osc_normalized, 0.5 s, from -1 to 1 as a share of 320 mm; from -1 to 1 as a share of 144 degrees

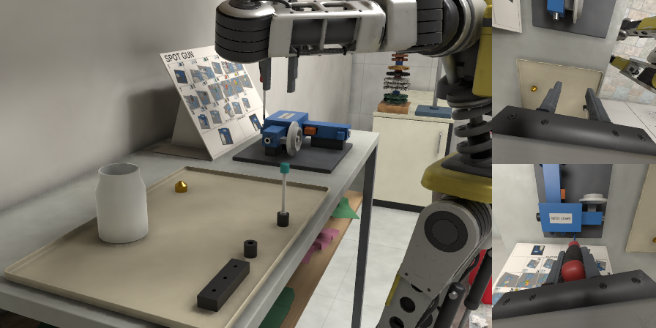R 522 50 242, 0 -2 -100, -55 84 -1, 29. L 329 231 223, 0 0 -100, -97 -26 0, 46. Base. Camera -328 1050 391, 64 -70 -31, -74 -68 1

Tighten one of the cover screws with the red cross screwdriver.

[0.012, -0.006, -0.038, 0.002, 0.006, -0.073, 0.66, 0.000, 0.000, 0.000, 0.000, 0.000, 0.000, 0.17, 0.000, 0.000, 0.000]
